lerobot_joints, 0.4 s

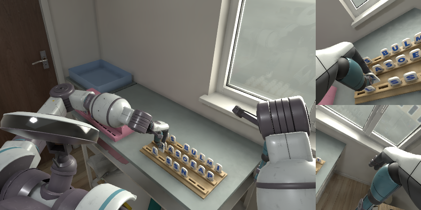R joints 110 107 -20 119 95 -108 43, 379 -580 1248, 1 0 -100, 87 -50 1, 119, tips 21 -14 152, 30 130 154, 6 130 155. L joints 131 22 -87 121 55 -92 89, 646 -125 942, 9 -1 -100, -98 16 -9, 0, tips 22 -49 153, 25 -70 154, 9 -54 88. Torso joints 281. Camera -183 -473 1738, 77 34 -53, 41 -91 1
{"right_j1.pos": 110.4, "right_j2.pos": 107.4, "right_j3.pos": -20.5, "right_j4.pos": 119.0, "right_j5.pos": 95.3, "right_j6.pos": -107.7, "right_j7.pos": 42.5, "right_grip.pos": 100, "right_thumb_x.pos": 21.3, "right_thumb_y.pos": -13.6, "right_thumb_z.pos": 151.9, "right_index_x.pos": 29.9, "right_index_y.pos": 129.6, "right_index_z.pos": 153.6, "right_middle_x.pos": 5.8, "right_middle_y.pos": 130.3, "right_middle_z.pos": 154.5, "left_j1.pos": 131.4, "left_j2.pos": 22.1, "left_j3.pos": -86.6, "left_j4.pos": 121.3, "left_j5.pos": 54.7, "left_j6.pos": -91.9, "left_j7.pos": 88.8, "left_grip.pos": 0, "left_thumb_x.pos": 21.6, "left_thumb_y.pos": -49.4, "left_thumb_z.pos": 152.6, "left_index_x.pos": 24.7, "left_index_y.pos": -69.8, "left_index_z.pos": 154.4, "left_middle_x.pos": 8.9, "left_middle_y.pos": -53.7, "left_middle_z.pos": 88.2, "t1.pos": 281.4}

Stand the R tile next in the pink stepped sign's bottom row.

{"right_j1.pos": 110.3, "right_j2.pos": 107.3, "right_j3.pos": -20.3, "right_j4.pos": 118.9, "right_j5.pos": 95.3, "right_j6.pos": -107.8, "right_j7.pos": 42.5, "right_grip.pos": 100, "right_thumb_x.pos": 21.2, "right_thumb_y.pos": -13.5, "right_thumb_z.pos": 151.9, "right_index_x.pos": 30.0, "right_index_y.pos": 129.5, "right_index_z.pos": 153.6, "right_middle_x.pos": 5.7, "right_middle_y.pos": 130.2, "right_middle_z.pos": 154.5, "left_j1.pos": 133.1, "left_j2.pos": 33.4, "left_j3.pos": -83.9, "left_j4.pos": 124.5, "left_j5.pos": 59.0, "left_j6.pos": -88.7, "left_j7.pos": 81.3, "left_grip.pos": 0, "left_thumb_x.pos": 23.6, "left_thumb_y.pos": -64.1, "left_thumb_z.pos": 147.2, "left_index_x.pos": 27.4, "left_index_y.pos": -53.1, "left_index_z.pos": 148.5, "left_middle_x.pos": 8.9, "left_middle_y.pos": -54.0, "left_middle_z.pos": 82.6, "t1.pos": 280.4}
